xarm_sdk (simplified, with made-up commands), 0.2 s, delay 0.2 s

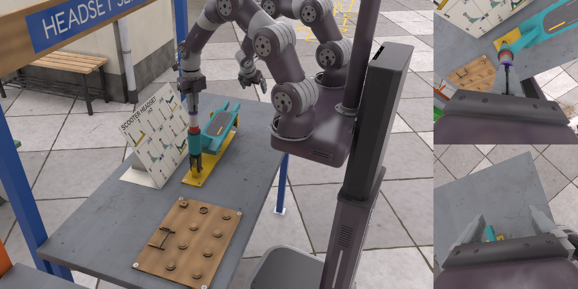R 451 -376 211, 2 -54 -84, -100 -2 0, 94. L 478 94 320, 0 0 -100, -48 -88 0, 8. Base. Camera -263 1145 1008, 43 -71 -55, -86 -51 -1
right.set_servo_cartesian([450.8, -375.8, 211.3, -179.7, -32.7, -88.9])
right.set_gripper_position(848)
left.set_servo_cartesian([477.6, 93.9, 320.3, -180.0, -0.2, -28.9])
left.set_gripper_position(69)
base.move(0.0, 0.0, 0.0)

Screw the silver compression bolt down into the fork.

right.set_servo_cartesian([451.1, -375.7, 211.1, -179.7, -32.7, -89.0])
left.set_servo_cartesian([478.2, 94.0, 320.5, -179.5, -0.1, -72.9])
left.set_gripper_position(0)
base.move(-0.2, 0.0, 0.0)
